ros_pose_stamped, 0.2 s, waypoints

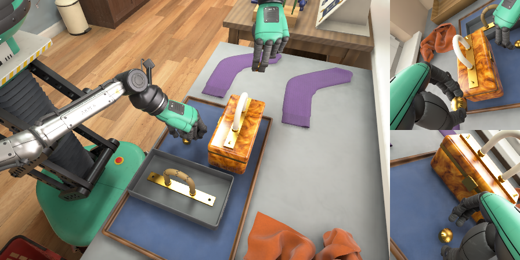R 509 28 765, 0 1 -100, 97 26 0, 39, tips 15 20 124, 24 74 125, 6 74 125, -10 40 66, -21 39 59. L 659 204 903, 1 0 -100, -23 97 -1, 17, tips 15 -32 124, 23 -62 125, 7 -64 125, -10 -43 56, -22 -41 51. Camera 662 -340 1270, -20 60 -78, 96 29 -3
right_pose: {position: {x: 0.5088, y: 0.0282, z: 0.7648}, orientation: {x: -0.608, y: -0.794, z: -0.002, w: 0.003}}
right_gripper: {position: 0.0391}
right_thumb: {thumb_x: 0.0147, thumb_y: 0.0198, thumb_z: 0.1243}
right_index: {index_x: 0.0239, index_y: 0.0741, index_z: 0.1253}
right_middle: {middle_x: 0.0065, middle_y: 0.0738, middle_z: 0.1249}
right_ring: {ring_x: -0.0098, ring_y: 0.0398, ring_z: 0.0655}
right_little: {little_x: -0.0211, little_y: 0.0390, little_z: 0.0594}
left_pose: {position: {x: 0.6590, y: 0.2042, z: 0.9031}, orientation: {x: -0.116, y: 0.993, z: -0.002, w: 0.003}}
left_gripper: {position: 0.0168}
left_thumb: {thumb_x: 0.0153, thumb_y: -0.0316, thumb_z: 0.1239}
left_index: {index_x: 0.0232, index_y: -0.0623, index_z: 0.1253}
left_middle: {middle_x: 0.0069, middle_y: -0.0645, middle_z: 0.1254}
left_ring: {ring_x: -0.0102, ring_y: -0.0426, ring_z: 0.0558}
left_little: {little_x: -0.0218, little_y: -0.0414, little_z: 0.0510}

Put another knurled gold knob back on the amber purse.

right_pose: {position: {x: 0.5090, y: 0.0292, z: 0.7494}, orientation: {x: -0.608, y: -0.794, z: -0.003, w: 0.003}}
right_gripper: {position: 0.0327}
right_thumb: {thumb_x: 0.0147, thumb_y: 0.0218, thumb_z: 0.1243}
right_index: {index_x: 0.0232, index_y: 0.0702, index_z: 0.1253}
right_middle: {middle_x: 0.0065, middle_y: 0.0718, middle_z: 0.1248}
right_ring: {ring_x: -0.0098, ring_y: 0.0398, ring_z: 0.0665}
right_little: {little_x: -0.0211, little_y: 0.0390, little_z: 0.0604}
left_pose: {position: {x: 0.6591, y: 0.2041, z: 0.9033}, orientation: {x: -0.116, y: 0.993, z: -0.002, w: 0.003}}
left_gripper: {position: 0.0020}
left_thumb: {thumb_x: 0.0173, thumb_y: -0.0475, thumb_z: 0.1190}
left_index: {index_x: 0.0215, index_y: -0.0522, index_z: 0.1221}
left_middle: {middle_x: 0.0066, middle_y: -0.0564, middle_z: 0.1223}
left_ring: {ring_x: -0.0105, ring_y: -0.0421, ring_z: 0.0560}
left_little: {little_x: -0.0212, little_y: -0.0405, little_z: 0.0518}
